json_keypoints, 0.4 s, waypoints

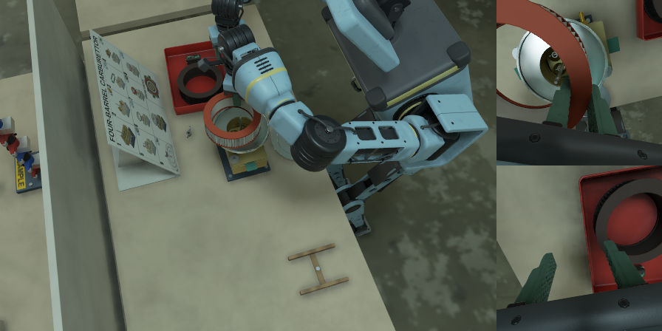R 448 -276 152, 0 1 -100, 100 1 0, 60. L 485 -36 252, 1 1 -100, -50 -86 -1, 20. Base. Camera 664 686 1236, -13 -46 -88, -96 28 -1
{"right": {"points": [448.3, -276.3, 272.0, 408.0, -276.1, 152.1, 488.1, -275.1, 152.0]}, "left": {"points": [484.1, -36.3, 372.0, 475.0, -52.8, 251.8, 495.1, -18.3, 252.2]}, "base": [0.0, 0.0, 0.000]}

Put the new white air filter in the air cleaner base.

{"right": {"points": [448.9, -276.1, 272.2, 408.7, -275.9, 152.3, 488.8, -274.9, 152.2]}, "left": {"points": [457.4, -61.9, 321.9, 452.7, -70.5, 201.9, 462.8, -53.2, 201.9]}, "base": [0.3, -0.4, 0.000]}
